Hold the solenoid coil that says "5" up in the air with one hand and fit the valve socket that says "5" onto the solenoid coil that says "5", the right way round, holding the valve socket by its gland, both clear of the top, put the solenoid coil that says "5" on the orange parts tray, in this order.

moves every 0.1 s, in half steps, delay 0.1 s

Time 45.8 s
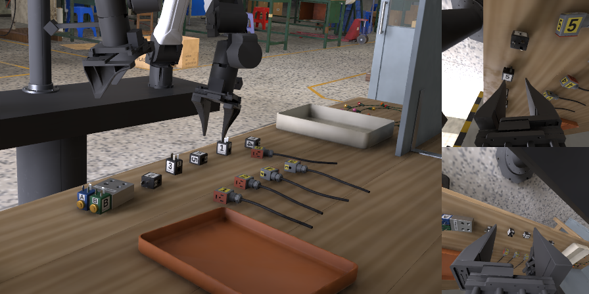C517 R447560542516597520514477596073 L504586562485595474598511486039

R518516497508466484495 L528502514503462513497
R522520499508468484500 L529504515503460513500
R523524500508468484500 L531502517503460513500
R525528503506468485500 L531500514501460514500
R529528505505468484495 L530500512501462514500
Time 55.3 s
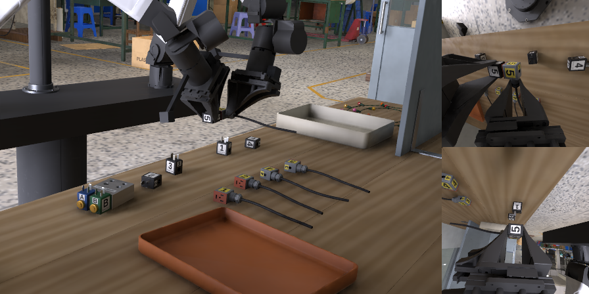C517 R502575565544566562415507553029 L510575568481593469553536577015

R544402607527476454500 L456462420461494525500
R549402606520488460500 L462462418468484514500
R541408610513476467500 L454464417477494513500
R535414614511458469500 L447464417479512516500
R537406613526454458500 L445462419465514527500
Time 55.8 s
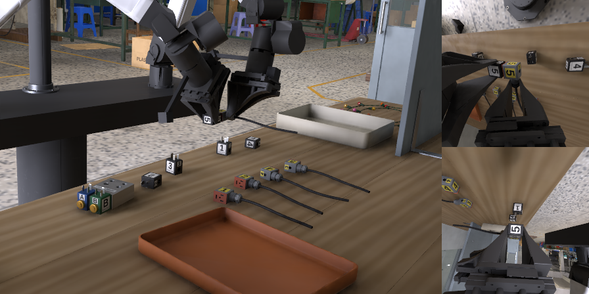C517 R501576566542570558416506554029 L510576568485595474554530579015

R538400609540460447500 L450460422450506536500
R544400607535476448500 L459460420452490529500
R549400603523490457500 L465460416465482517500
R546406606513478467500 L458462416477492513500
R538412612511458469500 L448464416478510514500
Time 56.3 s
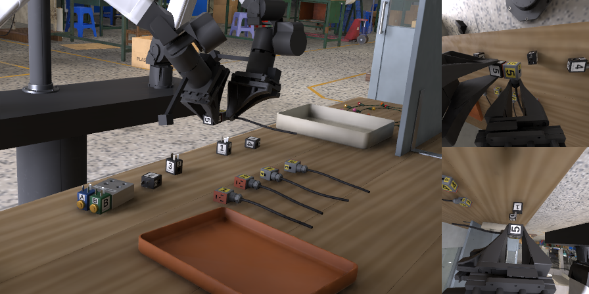C517 R502576566546567558418507557029 L511576568484594470551534579015

R537406610526454458500 L448462419465512527500
R539402606541460446500 L449460423450506536500
R543402605538478448500 L457460422452490529500
R546402603523490457500 L465462418463482518500
R542404604513478467500 L458462416475492514500
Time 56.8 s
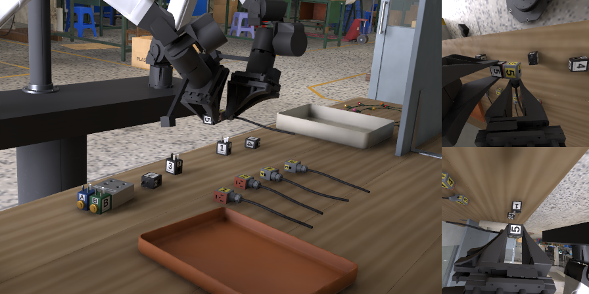C517 R502576566547565560418507557029 L510576568483593468551535579015

R537412608511458469500 L451464417478510514500
R536404609526454458500 L449462421467512526500
R538402609540460447500 L453460425451506535500
R543404605537476449500 L459462423454492528500
R546404603523488457500 L465462421462484516500
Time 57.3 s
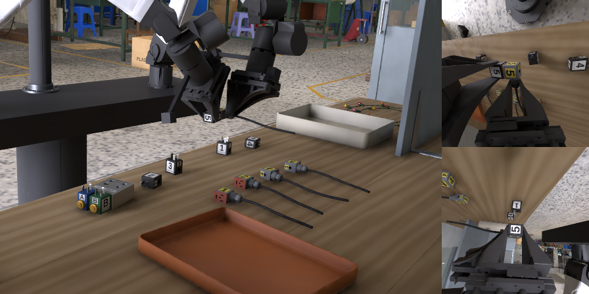C517 R502576566545564562416507553029 L510576568481593469553537577015

R542408604513478467500 L458462419474494512500
R536412606512460470500 L451462417478510514500
R536406606525456460500 L449460418467512526500
R538404605539462450500 L452458421453504534500
R542408604535474450500 L456462420454494528500
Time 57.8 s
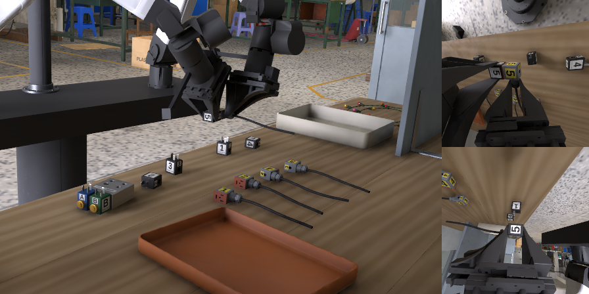C517 R502575566543566562415506552029 L510575568482594471554534577015

R542408604524482456500 L459464418462488519500
R540406605518476464500 L457460417469494516500
R538406605517466467500 L453458415472504519500
R539402604525462460500 L454456417465506524500
R542404604532466453500 L457460417458504527500
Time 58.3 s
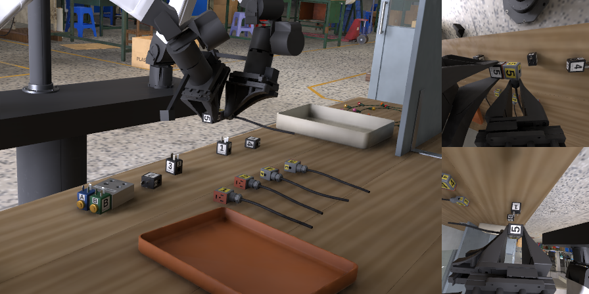C517 R502575566542569559415506553029 L509576568483595473553532578015

R542408607530472454500 L458464419458498524500
R540410605526474458500 L457466417461496522500
R538408605524472462500 L455464419464498522500
R538408602524470462500 L455462421466500521500
R533418588520474467500 L462466431469500519500
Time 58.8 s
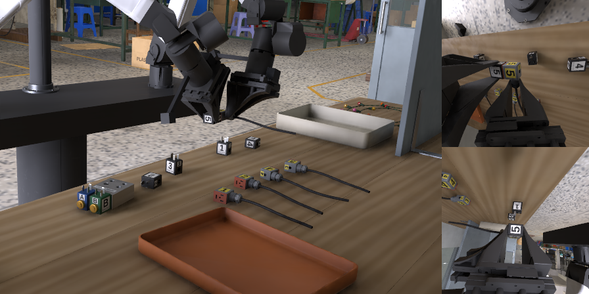C517 R502576566544567560416507554029 L510576568483594471553534578015

R531430577518478471500 L469472440474500515500
R530432575 L471474442
R532432574518478471500 L471472442474500515500
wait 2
R520458545509486483500 L484482462485500509500
R508480517502494493500 L495490484494500502500
R499496498498500501500 L503496498500500497500
R491508482495504506500 L510500510506500495500
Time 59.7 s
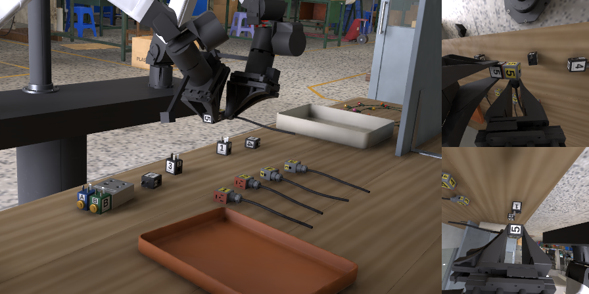C517 R501576565543568559416506554029 L510576568483594472553533578015

R486516473493506510500 L513502517508500494500
R480520470491508515500 L513502520510502493500
R478522471 L513502520
R480520475 L512502519
R489512489495502506500 L505498506504502495500
R497500502500498500500 L499496496499500498500
R498500504 L502496496497500500500
R499500498500500500500 L503496498
R499500498 L500496497499500498500
hold
L503496498499500498513
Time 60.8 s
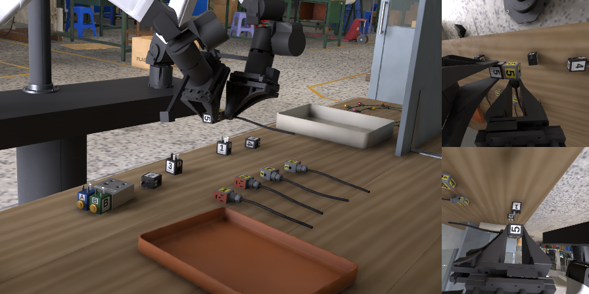C517 R501576565543568559416506554029 L510576568483595472554532578015

hold
hold
hold
L503492498
L504478502
R499498496 L503462508
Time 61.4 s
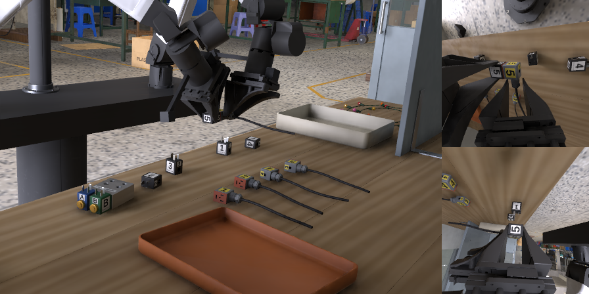C517 R501576565543568559416506554029 L510576568483595472553532578028

R502498473500508500500 L511448517500500500500
R505496448500518500500 L524444527
R512490417502530499500 L540456542
R518478398502536496500 L549472553
R522470390504540495500 L546486550
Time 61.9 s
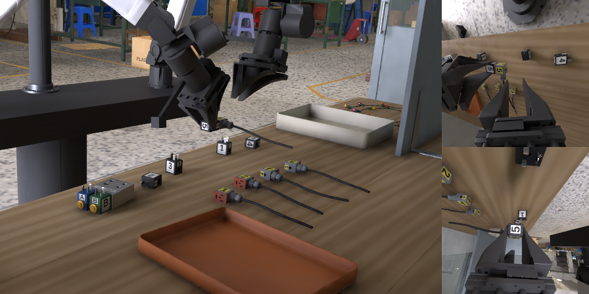C517 R501578553548570553425503566029 L516566575483595473553532578028

R520468391504540495500 L535492539
R515474395502540493500 L520496523
R510480399502540496500
R506484400502540496500
R506482397502540496500
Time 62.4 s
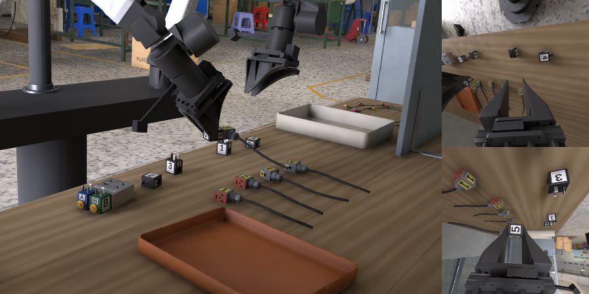C517 R503576525564570532454501589029 L522565582484595473553532578028

R505482398502540496500
R506480400500542497500
R506478400499542496500
R507476401500542493500
R510476401500540493500
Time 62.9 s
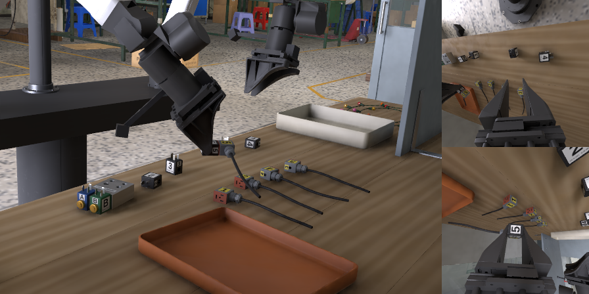C517 R501577503569571512484499599029 L522565582484595473553532578028

R512480400501540494500
R512486397499540496500
R505496398500540497500
R504502404502538499500
R506506410502534499500
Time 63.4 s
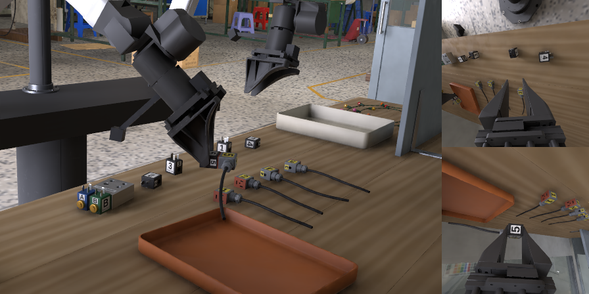C517 R501575480570570489517498598029 L522565582484595473553532578028

R514508416500528500500
R520512424500522500500
R528518435500514497500
R533522447499508496500
R531524456
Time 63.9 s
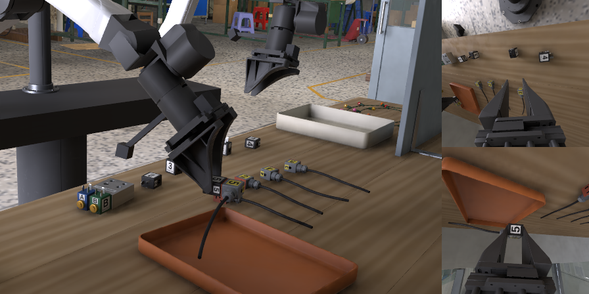C517 R505581462566572478535497594029 L522565582484595473553532578028

R530522464
R525514470
R520508480
R513500487
hold
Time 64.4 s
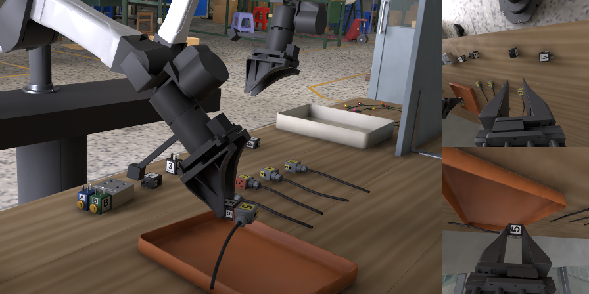C517 R510586456565572477537497593029 L522565582484595473553532578028

hold
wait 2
R506508495494498499500
R508524497493498500500
R506538495490500500500
R510540500489500499500
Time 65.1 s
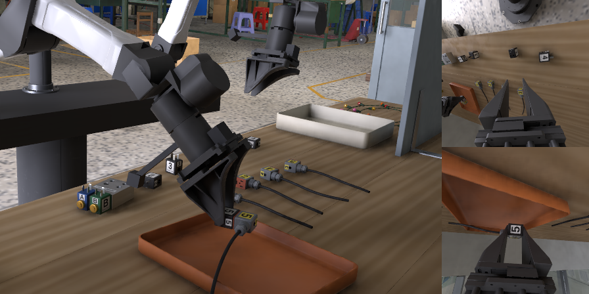C517 R510590456564572475536500593029 L522565582484595473553532578028

R511538504492498499500
R510528503
R507518500
R506510498
R506506498
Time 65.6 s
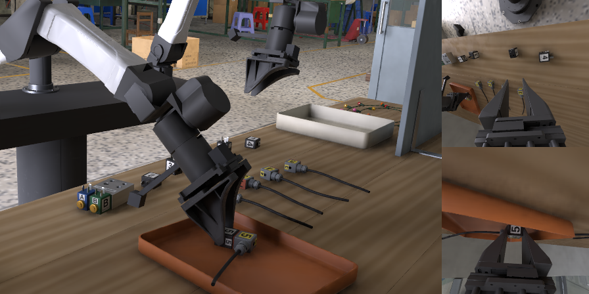C517 R510598456564572473536503593029 L522565582484595473553532578028

hold
hold
R503506500497500500514
R502506499
R499508498500500500500
R500506503
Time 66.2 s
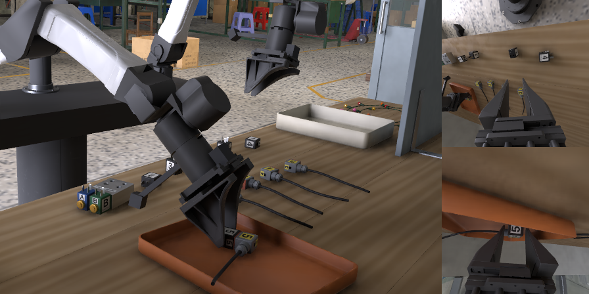C517 R511598456565571472536503593043 L522565582484595473553532578028

R498490507
R490470503
R479440506
R474414512
R465398517
R458394517
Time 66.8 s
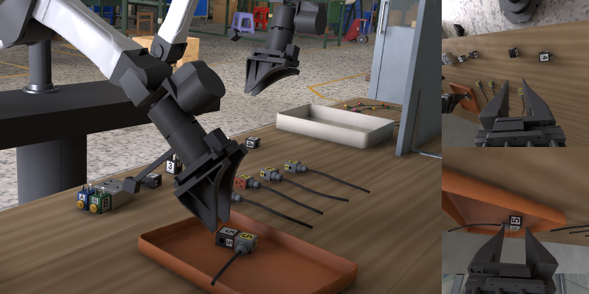C517 R507590458564572473536503593043 L522565582484595473553532578028

R459414516
R464438512
R478470507502500503500
R485490504
hold
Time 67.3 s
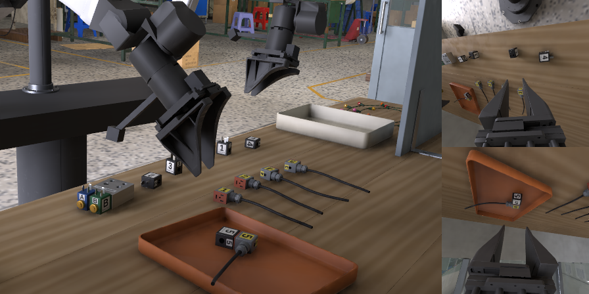C517 R500571461565571472536503593043 L522565582484595473553532578028

hold
hold
hold
hold
hold
